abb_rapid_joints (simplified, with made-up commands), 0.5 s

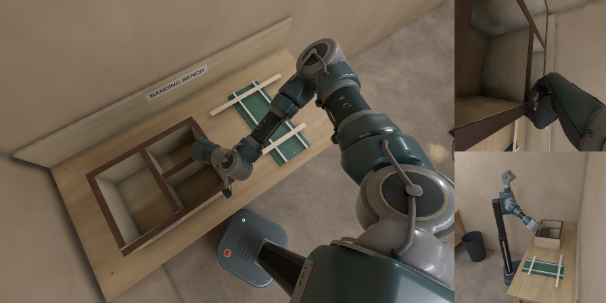R joints 60 59 -110 123 -4 -74 59, 436 -229 944, 24 -55 -80, 90 43 -2, 0, tips 17 40 106, 20 50 107, 7 44 66, -10 42 59, -22 41 53. Torso joints 866. Base. Camera 275 -32 1645, 12 -30 -95, -88 -48 4
MoveAbsJ [60.3,58.8,-110.0,123.4,-3.6,-74.5,58.8], v10, fine, tool0;
g_MoveTo 0.0;
Set_thumb [17.3,39.7,105.6];
Set_index [20.0,50.2,106.8];
Set_middle [6.7,44.2,65.9];
Set_ring [-10.1,42.0,58.7];
Set_little [-21.6,40.6,53.3];
Set_torso [865.5];
Set_base [0.0,0.0,0.0];

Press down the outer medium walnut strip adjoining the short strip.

MoveAbsJ [64.4,60.6,-106.8,113.1,3.2,-65.0,54.1], v200, fine, tool0;
Set_thumb [18.1,43.8,103.6];
Set_index [20.4,46.7,105.2];
Set_middle [6.8,44.6,62.4];
Set_ring [-10.1,43.2,56.3];
Set_little [-21.7,41.8,50.9];
